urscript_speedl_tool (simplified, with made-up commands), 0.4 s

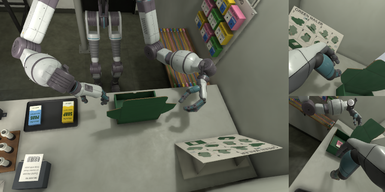R -129 879 459, 0 100 0, 99 0 12, 65, tips 21 15 153, 30 101 155, 6 102 154. L 352 815 445, -78 46 -41, -46 1 89, 24, tips 21 -36 153, 30 -80 154, 6 -80 154. Base. Camera 1005, 14 86 50, 99 -16 0

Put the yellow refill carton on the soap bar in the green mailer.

right: speedl(in_tool([0.001, -0.223, 0.020, 0.01, -0.01, 0.13]), a=5)
right: rq_move(113)
right: set_thumb([0.000, -0.005, 0.000])
right: set_index([0.000, 0.006, 0.000])
right: set_middle([0.000, 0.002, 0.000])
left: speedl(in_tool([0.000, 0.000, 0.000, 0.00, 0.00, 0.00]), a=5)
left: rq_move(204)
left: set_thumb([0.000, 0.000, 0.000])
left: set_index([0.000, 0.000, 0.000])
left: set_middle([0.000, 0.000, 0.000])
set_base([0.000, 0.000, 0.000])
